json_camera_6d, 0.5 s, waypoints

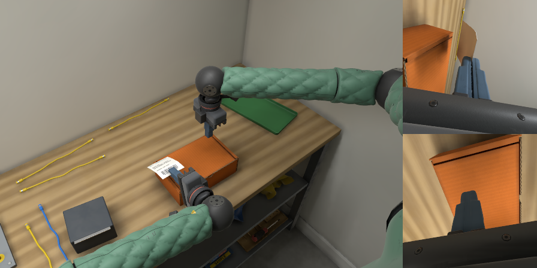R 25 -3 1076, -1 70 71, 59 58 -56, 0. L -82 114 963, -57 -40 71, -13 -82 -56, 0. Base. Camera 920, 1 -70 -72
{"right": {"position": [0.025, -0.003, 1.076], "rotation": [0.808, -0.417, 0.417, 0.589, 0.581, -0.562], "gripper": 0.000}, "left": {"position": [-0.082, 0.114, 0.963], "rotation": [-0.809, 0.417, -0.415, -0.131, -0.816, -0.564], "gripper": 0.000}, "base": [0.000, 0.000, 0.000]}

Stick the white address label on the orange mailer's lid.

{"right": {"position": [0.003, 0.017, 1.064], "rotation": [0.803, -0.424, 0.419, 0.596, 0.582, -0.553], "gripper": 0.000}, "left": {"position": [0.005, 0.072, 1.025], "rotation": [-0.805, 0.422, -0.417, -0.134, -0.814, -0.565], "gripper": 0.003}, "base": [0.000, 0.000, 0.000]}
